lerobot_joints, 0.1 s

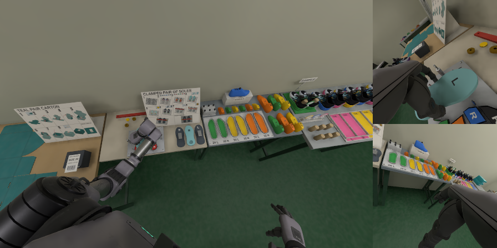R joints -51 58 134 2 -44 57, 296 -372 251, 0 0 -100, 100 0 0, 96, tips 15 -12 123, 26 105 124, 5 106 125, -16 106 122, -40 102 103. L joints -4 15 83 -12 -106 133, 285 474 97, -1 1 -100, 72 -70 -1, 38, tips 13 -9 124, 23 -78 126, 5 -45 63, -12 -43 56, -28 -40 51. Torso joints 657. Base. Head 32 64. Camera 213 33 949, 37 23 -90, 53 -85 0
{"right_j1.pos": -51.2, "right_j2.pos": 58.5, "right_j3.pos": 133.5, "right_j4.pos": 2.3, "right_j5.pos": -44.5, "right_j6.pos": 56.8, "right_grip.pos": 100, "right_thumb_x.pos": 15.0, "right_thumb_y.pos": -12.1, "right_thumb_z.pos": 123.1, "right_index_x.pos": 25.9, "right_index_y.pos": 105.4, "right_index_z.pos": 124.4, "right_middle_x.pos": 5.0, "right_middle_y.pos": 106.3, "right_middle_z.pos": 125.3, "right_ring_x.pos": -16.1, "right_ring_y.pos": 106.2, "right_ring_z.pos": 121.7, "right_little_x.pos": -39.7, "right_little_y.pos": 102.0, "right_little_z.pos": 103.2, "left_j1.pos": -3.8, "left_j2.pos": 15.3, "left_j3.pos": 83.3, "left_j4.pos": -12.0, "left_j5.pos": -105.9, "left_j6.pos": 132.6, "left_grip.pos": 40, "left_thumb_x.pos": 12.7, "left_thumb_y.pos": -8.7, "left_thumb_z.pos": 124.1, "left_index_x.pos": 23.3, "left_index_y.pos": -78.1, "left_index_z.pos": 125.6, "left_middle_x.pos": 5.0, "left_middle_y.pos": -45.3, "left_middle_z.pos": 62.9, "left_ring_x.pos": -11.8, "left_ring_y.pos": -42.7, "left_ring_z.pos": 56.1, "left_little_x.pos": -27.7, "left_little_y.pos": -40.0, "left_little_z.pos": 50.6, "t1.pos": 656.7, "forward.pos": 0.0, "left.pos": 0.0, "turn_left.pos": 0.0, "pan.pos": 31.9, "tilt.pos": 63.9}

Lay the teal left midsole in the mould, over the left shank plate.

{"right_j1.pos": -51.3, "right_j2.pos": 58.7, "right_j3.pos": 133.5, "right_j4.pos": 2.1, "right_j5.pos": -44.4, "right_j6.pos": 57.1, "right_grip.pos": 100, "right_thumb_x.pos": 15.0, "right_thumb_y.pos": -12.0, "right_thumb_z.pos": 123.1, "right_index_x.pos": 25.9, "right_index_y.pos": 105.4, "right_index_z.pos": 124.4, "right_middle_x.pos": 5.0, "right_middle_y.pos": 106.3, "right_middle_z.pos": 125.3, "right_ring_x.pos": -16.1, "right_ring_y.pos": 106.2, "right_ring_z.pos": 121.8, "right_little_x.pos": -39.7, "right_little_y.pos": 102.0, "right_little_z.pos": 103.2, "left_j1.pos": -5.5, "left_j2.pos": 17.9, "left_j3.pos": 80.7, "left_j4.pos": -9.0, "left_j5.pos": -102.1, "left_j6.pos": 134.0, "left_grip.pos": 24, "left_thumb_x.pos": 16.0, "left_thumb_y.pos": -26.6, "left_thumb_z.pos": 123.2, "left_index_x.pos": 22.4, "left_index_y.pos": -61.5, "left_index_z.pos": 122.7, "left_middle_x.pos": 5.0, "left_middle_y.pos": -45.4, "left_middle_z.pos": 62.8, "left_ring_x.pos": -11.7, "left_ring_y.pos": -42.8, "left_ring_z.pos": 56.1, "left_little_x.pos": -27.4, "left_little_y.pos": -39.6, "left_little_z.pos": 50.9, "t1.pos": 656.8, "forward.pos": 0.0, "left.pos": 0.0, "turn_left.pos": 0.0, "pan.pos": 31.9, "tilt.pos": 63.9}
